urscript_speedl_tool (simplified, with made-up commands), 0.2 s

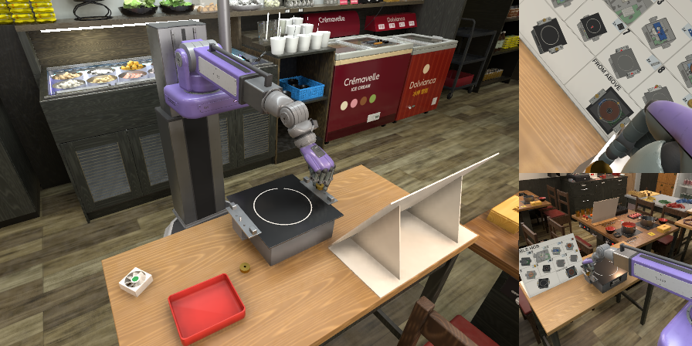R 187 552 793, -2 100 0, 70 1 -71, 4, tips 15 30 122, 16 67 123, 7 32 71, -8 29 65, -17 31 57. Base. Camera 668, 0 54 84, 100 0 0

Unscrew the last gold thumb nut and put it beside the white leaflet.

speedl(in_tool([-0.002, -0.002, 0.002, -0.01, -0.01, -1.97]), a=5)
rq_move(255)
set_thumb([0.000, 0.000, 0.000])
set_index([0.000, 0.000, 0.000])
set_middle([0.000, 0.000, 0.000])
set_ring([0.000, 0.000, 0.000])
set_little([0.000, 0.000, 0.000])
set_base([0.000, 0.000, 0.00])
